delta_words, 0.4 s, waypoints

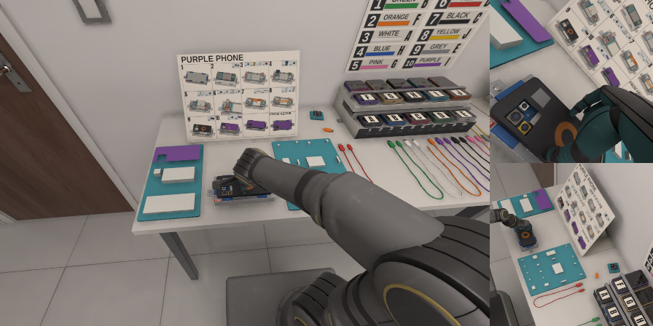R -5 510 386, 0 100 0, -7 0 100, 34, tips 12 7 105, 13 71 105, 5 37 63. Base. Head -5 48. Camera 556, 0 74 67, 100 0 0

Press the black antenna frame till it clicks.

R right 1 down 11 near 1 tipaway 0 open 1t501500500i500500500m500500500 B500500500 E499500
